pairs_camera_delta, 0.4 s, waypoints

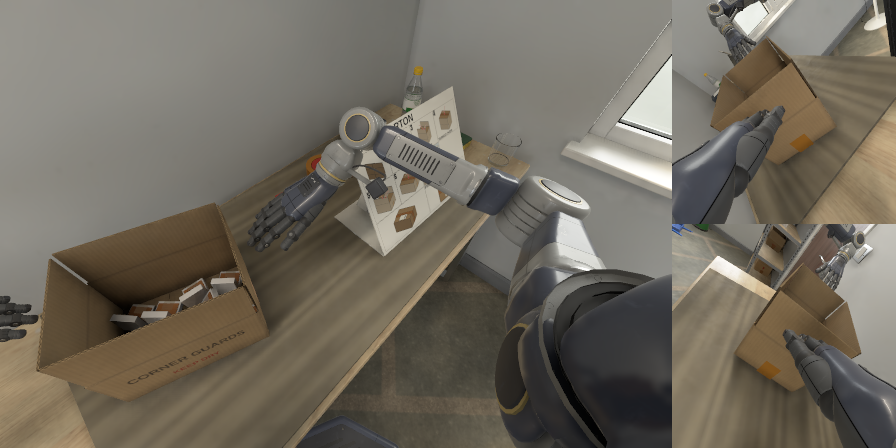R -62 24 609, -7 67 74, -89 30 -34, 29, tips 56 104 74, 27 144 97, 4 153 102, -18 145 97, -40 123 85. L -566 209 452, 6 61 79, -89 39 -24, 29, tips 55 -104 74, 27 -144 97, 4 -153 102, -18 -144 97, -40 -123 85. Base. Head -20 50. Camera 674, 0 -64 -77

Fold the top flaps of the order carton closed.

R: position x=-5 y=+1 z=-4 rotation rx=+0.0 ry=+0.1 rz=+0.0 grip=+1 thumb thumb_x=+0 thumb_y=+0 thumb_z=+0 index index_x=+0 index_y=+0 index_z=+0 middle middle_x=+0 middle_y=+0 middle_z=+0 ring ring_x=+0 ring_y=+0 ring_z=+0 little little_x=+0 little_y=+0 little_z=+0 | L: position x=+6 y=-3 z=+0 rotation rx=+0.1 ry=-0.1 rz=+0.0 grip=+1 thumb thumb_x=+0 thumb_y=+0 thumb_z=+0 index index_x=+0 index_y=+0 index_z=+0 middle middle_x=+0 middle_y=+0 middle_z=+0 ring ring_x=+0 ring_y=+0 ring_z=+0 little little_x=+0 little_y=+0 little_z=+0 | base forward=+0 left=+0 turn_left=+0.0 | head pan=-0.1 tilt=+0.0
